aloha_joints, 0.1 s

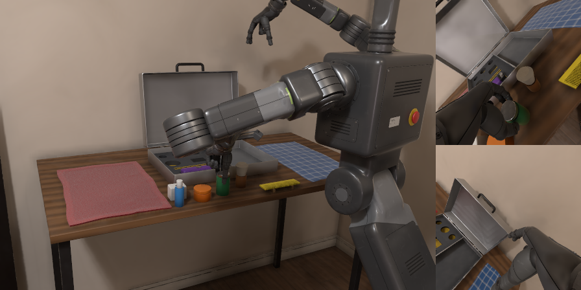R joints 115 27 -80 69 -102 90 -139, 586 -150 488, 0 0 -100, 100 0 0, 96, tips 15 -12 123, 23 106 124, 6 106 125, -10 40 66, -22 39 60. L joints 49 65 -78 127 35 -51 45, 373 199 62, 0 0 -100, -88 47 0, 42, tips 15 -16 125, 24 -74 126, 6 -72 125, -10 -40 66, -22 -39 60. Torso joints 357. Base. Camera -552 1003 560, 73 -61 -30, -63 -77 4
[0.861, 1.143, -1.353, 2.210, 0.619, -0.888, 0.787, 0.44, 0.015, -0.016, 0.125, 0.024, -0.074, 0.126, 0.006, -0.072, 0.125, -0.010, -0.040, 0.066, -0.022, -0.039, 0.060, 1.999, 0.463, -1.395, 1.207, -1.784, 1.570, -2.417, 1.00, 0.015, -0.012, 0.123, 0.023, 0.106, 0.124, 0.006, 0.106, 0.125, -0.010, 0.040, 0.066, -0.022, 0.039, 0.060, 0.357, 0.000, 0.000, 0.000]

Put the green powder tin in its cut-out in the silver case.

[0.861, 1.143, -1.353, 2.209, 0.619, -0.888, 0.786, 0.26, 0.016, -0.031, 0.123, 0.023, -0.067, 0.125, 0.006, -0.069, 0.124, -0.010, -0.040, 0.064, -0.021, -0.040, 0.058, 1.999, 0.463, -1.395, 1.206, -1.784, 1.570, -2.418, 1.00, 0.015, -0.012, 0.123, 0.023, 0.106, 0.124, 0.005, 0.106, 0.125, -0.010, 0.040, 0.066, -0.021, 0.039, 0.060, 0.357, 0.000, 0.000, 0.000]
